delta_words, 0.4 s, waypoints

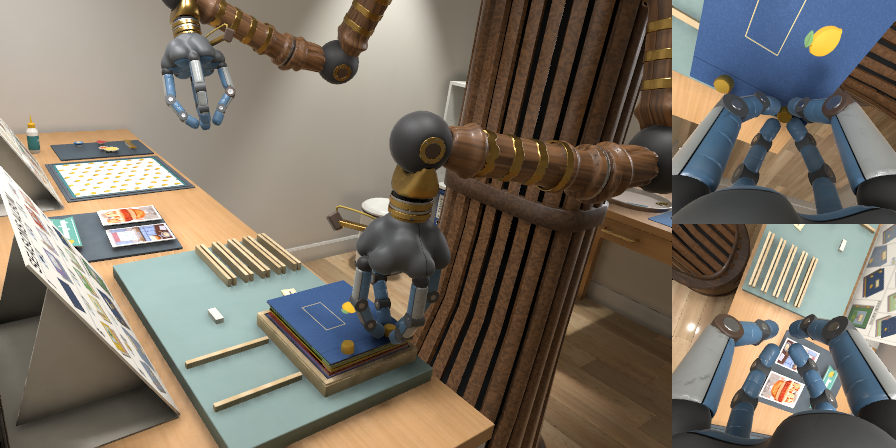R -257 248 1115, 29 86 -41, -94 17 -31, 25, tips 0 -23 179, 22 0 179, 0 22 179, -22 0 179. L 126 436 672, 0 100 0, -35 0 94, 20, tips 0 20 179, 20 0 179, 0 -20 179, -19 0 179. Base. Camera 531, 4 38 92, 100 -10 0

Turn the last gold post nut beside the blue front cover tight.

R right 0 open 1t500499500i500501500m500500500r500500500 L right 0 cw 17 close 20t500496499i493500498m500506498r506500498 B500500500
